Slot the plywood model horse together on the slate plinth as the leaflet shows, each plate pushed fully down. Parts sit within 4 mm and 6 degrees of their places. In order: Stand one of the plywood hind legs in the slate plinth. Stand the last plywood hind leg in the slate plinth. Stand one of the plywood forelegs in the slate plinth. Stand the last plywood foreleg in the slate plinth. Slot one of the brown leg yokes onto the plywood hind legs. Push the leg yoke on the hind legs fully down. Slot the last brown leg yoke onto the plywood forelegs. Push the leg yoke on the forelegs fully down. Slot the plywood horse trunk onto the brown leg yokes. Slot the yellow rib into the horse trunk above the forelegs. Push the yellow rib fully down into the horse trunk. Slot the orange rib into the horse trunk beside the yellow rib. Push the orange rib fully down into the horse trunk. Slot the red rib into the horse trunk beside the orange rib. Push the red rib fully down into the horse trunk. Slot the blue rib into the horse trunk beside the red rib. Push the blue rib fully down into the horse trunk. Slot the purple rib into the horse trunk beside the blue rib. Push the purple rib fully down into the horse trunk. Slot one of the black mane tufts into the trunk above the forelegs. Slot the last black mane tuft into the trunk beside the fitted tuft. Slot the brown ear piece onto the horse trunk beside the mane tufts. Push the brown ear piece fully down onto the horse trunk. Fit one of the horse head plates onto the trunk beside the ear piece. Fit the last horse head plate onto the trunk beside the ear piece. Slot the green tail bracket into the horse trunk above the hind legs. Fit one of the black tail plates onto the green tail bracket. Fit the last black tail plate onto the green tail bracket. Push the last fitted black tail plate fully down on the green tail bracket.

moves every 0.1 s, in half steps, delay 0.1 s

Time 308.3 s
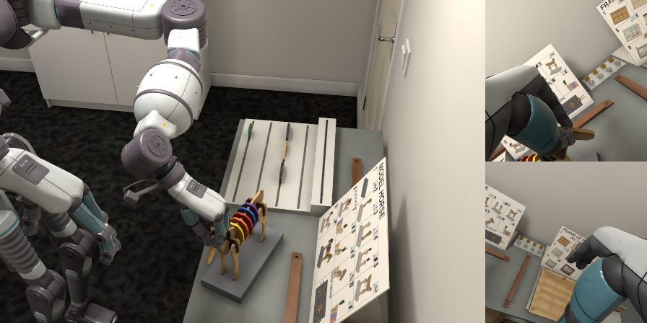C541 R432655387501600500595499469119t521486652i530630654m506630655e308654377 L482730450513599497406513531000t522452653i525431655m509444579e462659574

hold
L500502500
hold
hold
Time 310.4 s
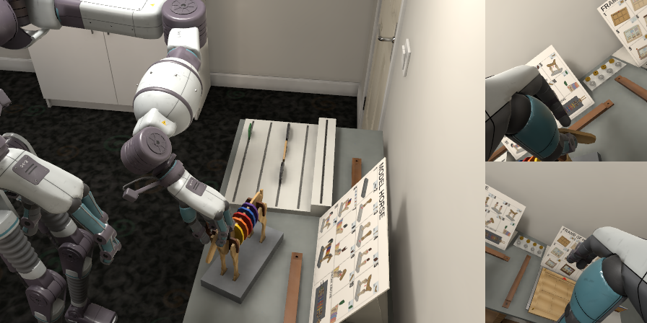C541 R432655387501600500595499469119t521486652i530630654m506630655e308654377 L482727450513599497406513531005t521460653i524424655m508444595e462658575

L507418522498498500500e507452528
L518404545496496502500m500501497e508450556
L529420583494494504500e509462592
L538450613492494504500e508480620
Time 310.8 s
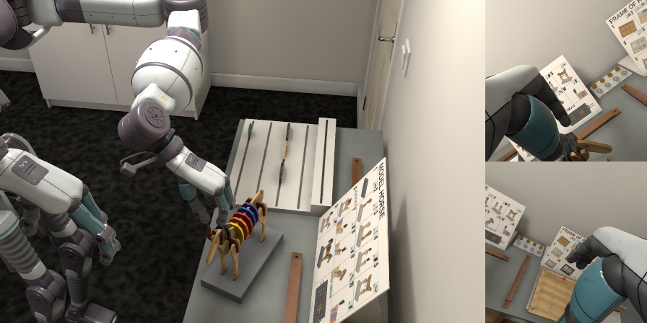C541 R432655387501600500595499469119t521486652i530630654m506630655e308654377 L483711454513599495405514529005t521460653i524424655m508445594e463649580

L547484630492494504500e505500638
L547504632490492504500e497512640
L547520630490492504500e487520639
L545528628490492504500e479524637
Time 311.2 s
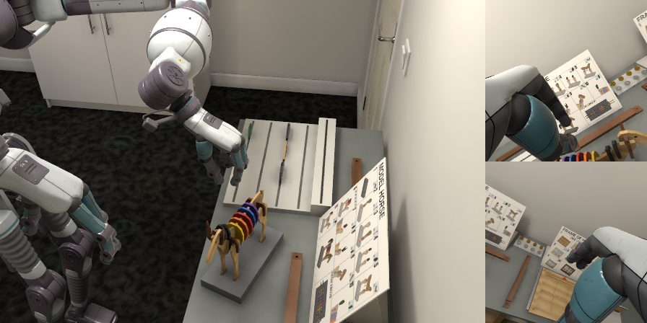C541 R432655387501600500595499469119t521486652i530630654m506630655e308654377 L492706479511599490404513524005t521460653i524424655m508446593e464647606

L545536628490490506500e471526631
L543542629490490506500e465530627
L545542626488490504500e459526624
L545548626488490506500e452528618
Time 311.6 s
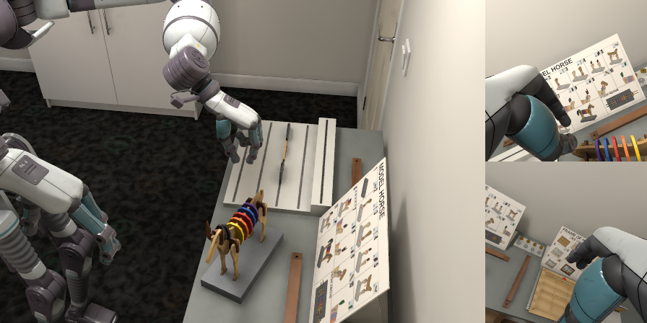C541 R432655387501600500595499469119t521486652i530630654m506630655e307654377 L500712504509598483402512517005t521460653i524424655m508446593e459653634

L543548627488490506500e448526612
L545546624488490504500e444522606
L543552625488490504500e442520598
L543552625488490504500e439518590
